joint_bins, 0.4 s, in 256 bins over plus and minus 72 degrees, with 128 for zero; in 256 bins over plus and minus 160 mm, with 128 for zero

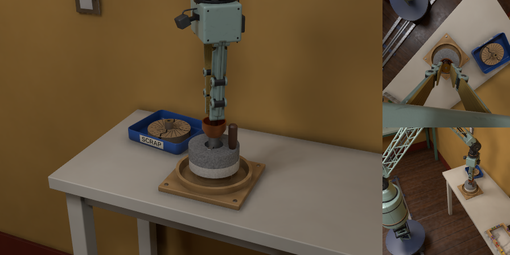R joints 9 39 101 -1 40 44, 800 -123 193, 0 -1 -100, 80 60 0, 27. Torso joints 222. Camera -193 -515 661, 82 37 -44, 41 -91 -1

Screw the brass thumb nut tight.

128 128 128 129 127 189 0 128
